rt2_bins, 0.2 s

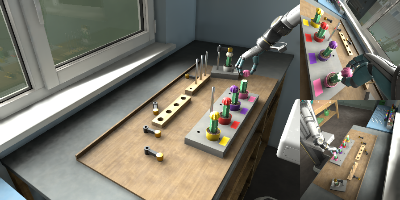R 378 -126 160, 0 0 -100, 87 49 0, 26, tips 12 20 104, 20 59 105, 5 59 105. Base. Camera 149 877 615, 51 -69 -52, -82 -57 -5

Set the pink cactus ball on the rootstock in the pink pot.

0 127 128 127 128 128 128 219 128 128 128 128 128 128 128 128 128 128 128 128
